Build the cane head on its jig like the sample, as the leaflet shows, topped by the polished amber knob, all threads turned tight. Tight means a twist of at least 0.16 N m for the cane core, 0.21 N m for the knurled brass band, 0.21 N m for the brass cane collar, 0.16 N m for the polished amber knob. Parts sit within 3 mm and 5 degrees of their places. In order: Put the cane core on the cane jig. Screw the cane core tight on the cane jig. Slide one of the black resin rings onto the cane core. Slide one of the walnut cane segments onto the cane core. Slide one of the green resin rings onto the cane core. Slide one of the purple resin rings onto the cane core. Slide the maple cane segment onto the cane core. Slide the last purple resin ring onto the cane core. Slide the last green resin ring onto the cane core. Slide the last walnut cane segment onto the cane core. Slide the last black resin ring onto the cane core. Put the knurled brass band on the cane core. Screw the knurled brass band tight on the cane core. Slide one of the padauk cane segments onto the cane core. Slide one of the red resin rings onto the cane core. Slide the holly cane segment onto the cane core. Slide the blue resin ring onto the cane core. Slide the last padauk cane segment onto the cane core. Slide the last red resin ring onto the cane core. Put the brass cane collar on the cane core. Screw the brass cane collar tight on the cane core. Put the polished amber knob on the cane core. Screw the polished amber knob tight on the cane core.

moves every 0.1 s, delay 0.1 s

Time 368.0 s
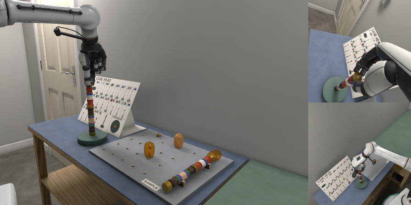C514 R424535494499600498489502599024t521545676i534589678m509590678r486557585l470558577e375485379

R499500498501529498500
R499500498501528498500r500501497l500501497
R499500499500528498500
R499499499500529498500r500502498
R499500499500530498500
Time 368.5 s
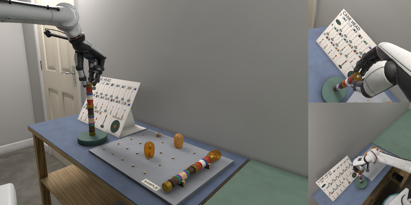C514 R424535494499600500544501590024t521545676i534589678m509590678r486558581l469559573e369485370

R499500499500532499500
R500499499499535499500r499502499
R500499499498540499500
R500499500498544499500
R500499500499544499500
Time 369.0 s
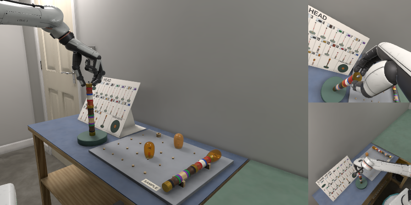C514 R424535494499600501590501543024t522545676i534590678m509590678r486561579l469559572e371485375

R500499500499542499500
R500499500498539499500
R500499500497537500500
R500499500498529500500
R500499499499520500500
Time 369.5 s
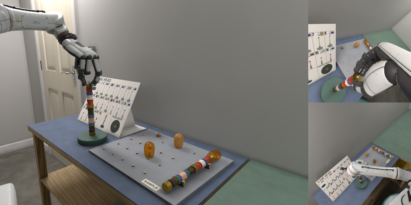C514 R424535494500600501594500467024t522545677i534590678m509590678r485561579l469559572e374489399

R500499499499511501500
hold
hold
R500498498499500500500
hold
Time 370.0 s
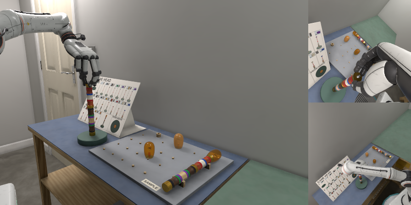C514 R424535495500600500586500449024t522545676i534589678m509590678r485561579l469559572e376493407

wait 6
Rt501506498i499497499m500496498
R500498498500499500500t500501500i500499500m500499500
Rt500499500i500501500m500501500
R500498499500499500500t500499500i500502500m500502500
R500499499500497500500t500499500i500503500m500503500
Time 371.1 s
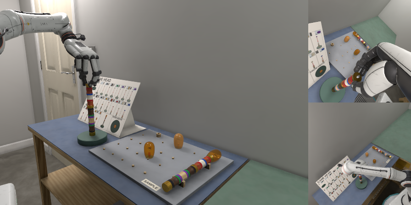C514 R424535494500600500587500450026t522543677i534590678m509590678r485561579l469559572e376493407

R500499498500493500500t500498500i500503500m500503500
R500499498501487500500t500492500i500506500m500506500r500499502l500499502
R499499498501481500500r500497509l500499505
R499499498500473500500t500495500r500499507l500498504
R500499498501466500500r500499504l501498507
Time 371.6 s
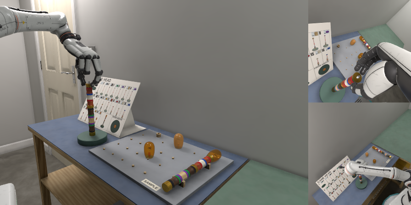C514 R424535494500600499595500468039t521536677i534597678m509597678r486559582l468558575e374490400

R500499497501461500500r500497505
R499499497502459500500r500497505l501500504
R499499498502457501500l501500502
R500498498502456501500r500500503l501500502
R501498498503460500500r500501502
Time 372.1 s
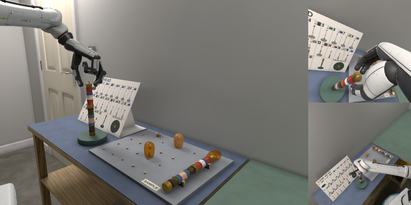C514 R424535494499600497591502541042t521535677i534598678m509598678r486556591l469557582e371485377

R501499498503465500500r500501502l500499502
R501499498502468501500
R501499498502471501500
R501499498502473501500
R501499499502473501500l501500500
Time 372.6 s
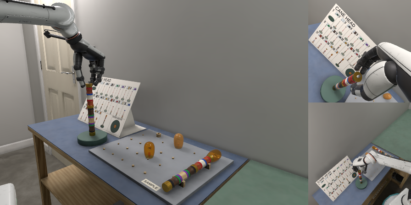C514 R424535494500600498545501589042t521535677i534598678m509598678r486557594l469555584e369485370

R501499499501472501500
R501499499501471501500
R501499499501470502500
R501500499500468502500
R501500500500467501500
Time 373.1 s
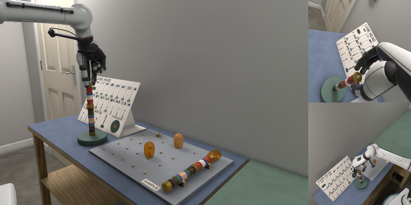C514 R424535494501600500492500600042t521535677i534598678m509598678r486557594l470556584e374485377

R501499500500465501500
R501499499499464502500
R501500499499463502500
R501500499499464502500
R501499499499466502500
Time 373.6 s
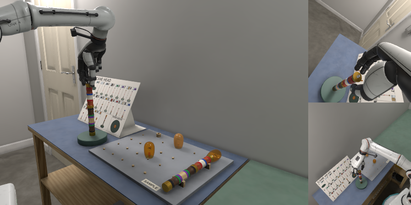C514 R425535494502600501432501573042t521535677i534598678m509598678r486557594l470556584e387489393

R500500500499472502500
R499500500498481502500
R499500499498490501500
hold
hold
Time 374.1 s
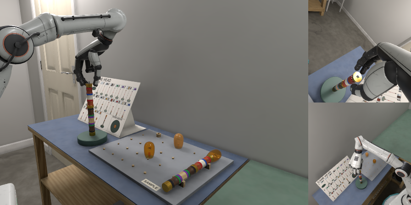C514 R425535494501600501407500536042t521535677i534598678m509598678r486557594l470556584e397497406

hold
hold
hold
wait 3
R499499499t500506500i500496500m500495500
R498499499
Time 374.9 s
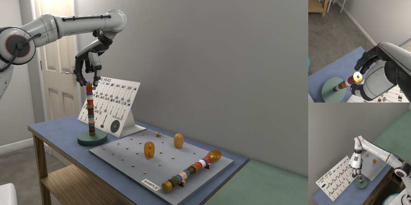C514 R425535494500600500407500536042t521535677i534598678m509598678r486557594l470556584e397498407

R498499499500501500500i500496500m500495500
Rt500505500i500495500m500495500
R500498498500502500500t500504500m500495500
R500499498500504500500t500501500i500495500m500495500
R500499499500509500500t500499499i500495500m500499499
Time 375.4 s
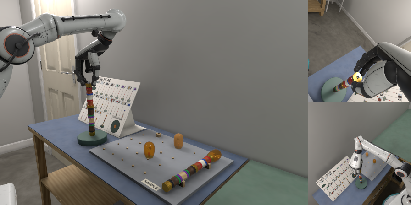C514 R425535494500600499408500539027t521542677i534590678m509590678r486557594l470556584e397497407

R500499498501515500500m500500499
R500499497501525499500t500507499i499500500m500497499
R500499497501533499500t501511498i499498499m500495499r500501496l500501497
R500499498501536499500t501515497i498495498m500492498r500500496l501501496
R500499498501537499500t501513497r500500496
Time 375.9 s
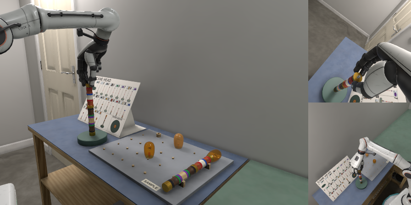C514 R425535494499600498434501575025t521543676i534589678m509589678r486557592l470556583e390491396

R499499498502536498500r500500496l501501497
R499499498502536498500r500500496l501501497
R499499498502534498500r500501496l500501497
R500499498501533498500r500501496l500501497
R500499498501531498500
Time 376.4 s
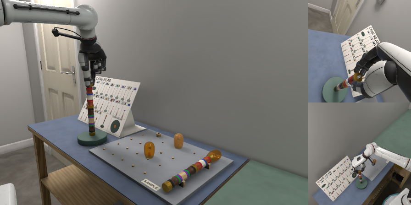C514 R424535494499600499495501600024t521544676i533588678m509589678r486557586l470558577e375485379

R499499498501529498500r500501496l500501497
R499499498501528498500
R500499498500528498500m499492497r499501497l500501497
R500499498500529498500
R500499499500530498500r499502498
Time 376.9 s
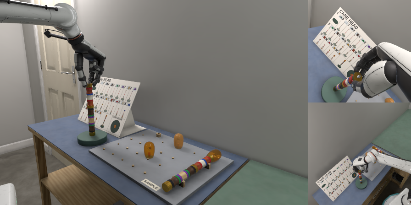C514 R424535494499600500549501587024t521544676i534589678m509589678r486559581l469559573e369485370

R500499499499533498500
R500499499499535499500
R500499499499539499500
R500499499499544499500
R500499499499544499500
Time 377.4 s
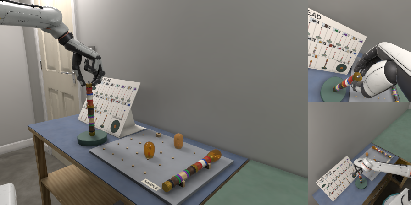C514 R424535494499600501593500536024t522544676i534589678m508589678r485560580l469560573e371485375

R500499499498541500500
R500499499498539500500
R500499499498536500500t498512497r500501499
R500499499498528501500
R500499499498520501500
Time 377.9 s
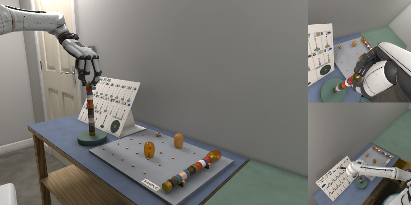C514 R424535494501600501593500462024t522544677i534589678m508589678r486560579l469560572e374489398

R499499499498511501500
R499499499499504501500
Rt500510497i500496499m500493497
Rt500511497i500495499
Rt500510498i500496499
Rt500504499i499498499m500497499
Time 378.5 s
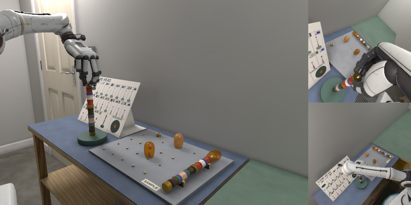C514 R424535494500600500586500449024t521544677i534589678m508589678r486561579l469560572e376493407

R499499498500499500500t500499500i499500500m500501500
Rt500499500i499501500
R499498498500498500500t500498500i500502500m500502500
R500499498500496500500t500498500i500502500m500502500
R500499498500494500500t500495500i500505500m500505500r500499501l500499501
R500499498500488500500t500493500i500507500m500507500r500499505l501497504
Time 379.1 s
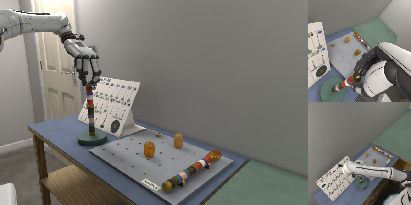C514 R424535494500600500588500453029t521541677i534591678m508592679r486561579l469560572e375492405

R499499498500482500500t500495500i500505500r500498505l502496506
R500499498501474500500m500503499r500498510l501498507
R500499498501466500500
R500498498501462500500r500500505l500500503
R500498498502459500500r500500503l500500502
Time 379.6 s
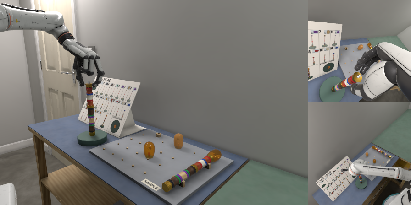C514 R424536494500600498600500493041t521535677i534597678m508598678r486557589l469556580e373487391

R500499498502457501500r500500503l501500502
R500499497502457501500l501500503
R501499498503460500500m501499500
R501498498503464500500
R501498498502468501500
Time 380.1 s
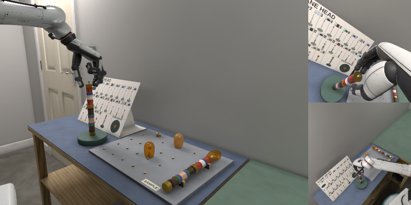C514 R424536494500600498575502567042t521535677i534597678m509598678r486558593l470556584e370485372

R501498498502471501500
R501499499502472501500
R501499498502473501500
R502500498501473501500
R501499499501472501500
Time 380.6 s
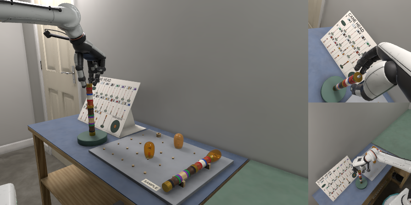C514 R424535494500600499526501597041t521535677i534597678m509597678r486558593l470556584e370485371

R501499500501471501500
R501499499501469502500
R501499499500467502500
R502499499500465501500
R501500499499464502500
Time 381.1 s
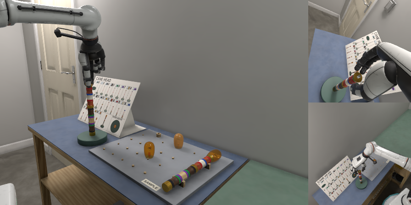C514 R424535494501600500468500595041t521535677i534597678m509597678r486558593l470556584e378486382

R501500499499464502500
R501500500499464502500
R500499500499466502500
R500500500499472502500
R500500499498480501500
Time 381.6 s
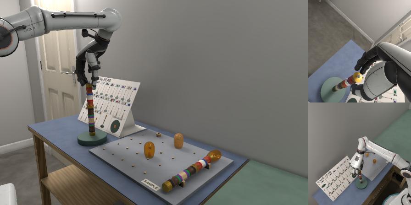C514 R425535494501600501415500553041t521535677i534597678m509597678r486558593l470556584e393493400

R499500499498489501500
R499499499
hold
hold
Rt500503500i500497500m500498500
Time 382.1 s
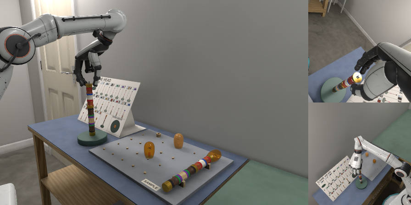C514 R425535494500600500407500536041t521535677i534597678m509597678r486558593l470556584e397498407

R500499498500501500500t500506500i500494500m500495500
Ri500494500
R499499498500501500500t500505500i500494500m500495500
R499499498500502500500t500505500i500494500m500495500
R500499498500504500500i500494500m500495500
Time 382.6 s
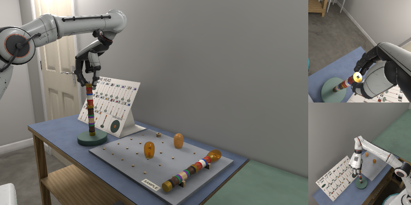C514 R425535494500600500407500537029t521541677i534591678m509592678r486558593l470556584e397497407

R500499498500509500500t501500500i500498500m500499500
R500499498500515499500t501505499i499497499m499498499
R500499498500525499500t502510497i499495498m499496498r500500496l500500497
R500499498501533499500t502514496i499493497m499494497l501500496
R500499498502537499500r500500496l501501496
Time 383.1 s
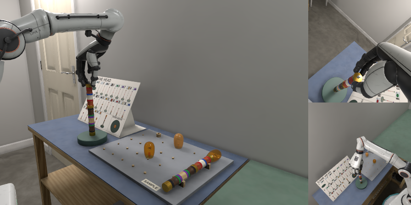C514 R425535494500600498419501559025t521543677i534588678m509590678r486558593l470556584e393493400

R499499498502538499500i498492498m500494498r500500496l501501496
R499498498502537498500t501512497r500500496
R499499498501535498500r500501496l500501497
R499499498501534498500r500501496l500501497
R500499498502533498500
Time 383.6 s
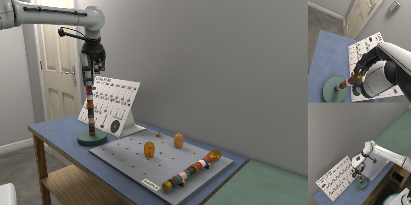C514 R424536494499600498475502597023t521544676i534587678m509590677r486558586l470557577e378486382

R500499498501531498500r500501496l500501497
R499499498501530498500
R500499498501529498500
R500499498500528498500r499502498l500501498
R500499498499529498500
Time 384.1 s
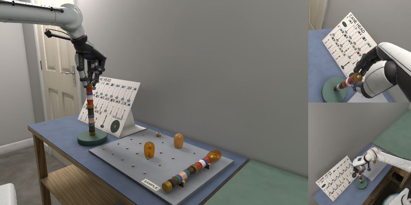C514 R424535494498600500534501594023t521544676i534588678m509590678r486559581l469559574e370485371

R500499498500529498500
R499499498500532498500
R499499498499535499500
R500499499499540499500
R500499499498544499500
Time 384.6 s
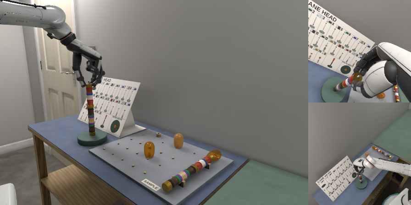C514 R424535494499600501582500558023t521545676i534588679m509590678r486560580l469560572e370485372

R500499499498545499500
R500499499498541499500
R499499499498539500500
R499499499498536500500
R500498499498529501500
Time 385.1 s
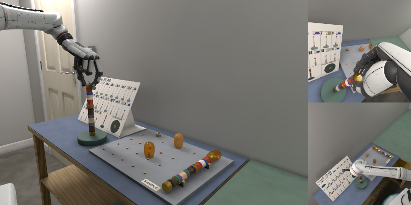C514 R424536494500600502598500480024t522544676i534588679m509589678r486560580l469560572e373488394

R499499499498521501500
R499499498498511501500
hold
hold
hold
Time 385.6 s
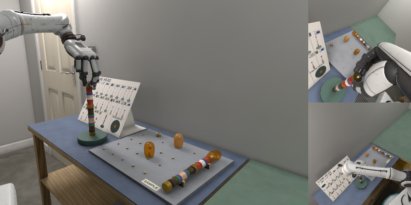C514 R424536494500600500586500449024t522544676i534588679m509589678r486560580l469560572e376493407

R499498498500499500500t500506499i499495499m500497499
Rt500501500i500499500m500499500
R499498498500499500500t500499500i500501500m500501500
R499499498500498500500t500499500i500502500m500502500
R499499498500496500500t500498500i500502500m500502500
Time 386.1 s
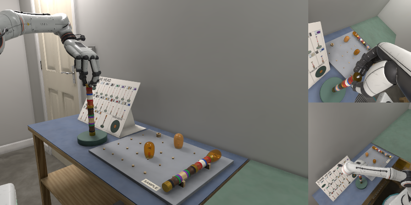C514 R424536494500600500587500450027t522543677i534590679m509591678r486560580l469560572e375493407

R499499498500493500500t500497500i500502500m500503500
R499499498500487501500t500493500i499509499m500507500r500498503l500499502
R500499498500480501500i499508499m500505500r500499505l501497508
R500499498501472500500i500505499r500499505l501498505
R500499498501466500500r500498509l502496505
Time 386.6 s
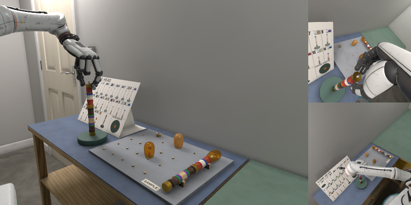C514 R424536494499600499596500474041t521536677i533599678m509597678r486559584l469557577e374490400

R500499497501462500500i500499500r500498507l501498504
R500499498502458500500r500499507l501498504
R500498498502456501500r500500503
R500498497502456501500r500500502l501500502
R501499498503460500500l500501502
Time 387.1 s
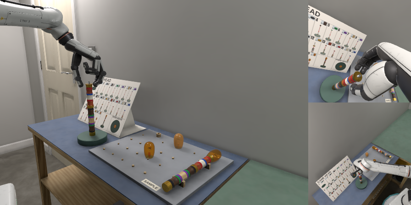C514 R423536494499600497587502549041t522535677i534598678m509597678r486557593l470554582e371485377

R501499498503465500500r500500501
R501498498503469501500
R501498498502471501500
R502499499502473501500
R502499499502473501500
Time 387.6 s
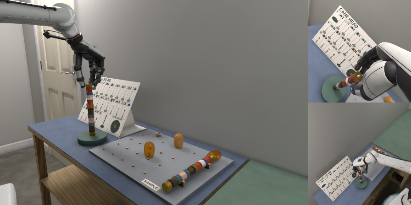C514 R424536494500600498540501592041t522535677i534598678m509597678r486557594l469555584e369485370

R501499499501473501500
R501499499501472501500
R501499499501470501500
R502499499501468502500
R501500499500467502500
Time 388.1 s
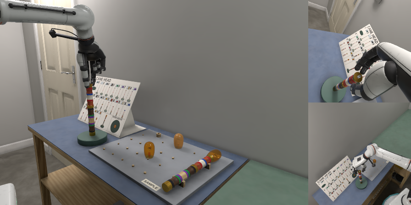C514 R424535494501600500486500599041t522535677i534598678m509597678r486557594l469555584e374485376

R502500499500466501500
R501499500500464501500
R501499499499463502500
R501500499498464502500
R501500499499466502500
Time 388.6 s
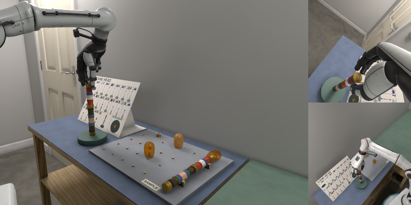C514 R425535494501600501426500568041t522535677i534598678m509597678r486557594l469555584e387489393

R500500500499473502500
R500500500498480501500
R499500499498490501500
hold
R500499498
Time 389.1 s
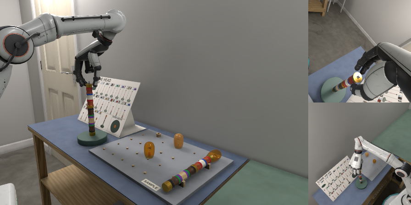C514 R424536494500600501407500536041t522535677i534598678m509597678r486557594l469555584e397497406

hold
Rt500503500i500497500m500497500
R500498499t500506500i500495500m500494500
R500498500i500495500
R500499499500501500500t500505500i500495500m500494500
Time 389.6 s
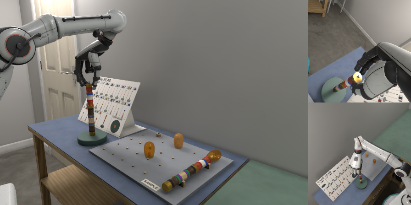C514 R425535494500600500407500536034t522539677i534595678m509593678r486557594l469555584e397498407

Rt500505500i500495500m500494500
R500498498500502500500i500495500m500494500
R500499498500504500500t499500500i500498500m500500499
R500499498500509500500t500505498i500498499m500497498r500500499
R500499498500515499500t501510497i499496498m500495497r500500496l501501497
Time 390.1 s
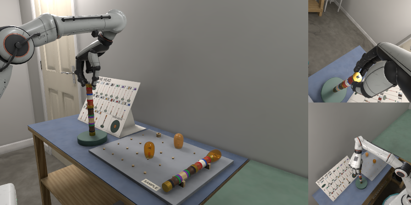C514 R425536494500600499409500541027t521542677i534590678m509590678r486557594l469555584e397497407

R499499498501525499500t502514496i499495498m500493497l501501496
R499499498501533499500t502512497i499494499r500500496
R499498497501536499500i499495499r500500496l501501496
R499499498502537499500r500500496
R499499498502537498500r500501496l501501497
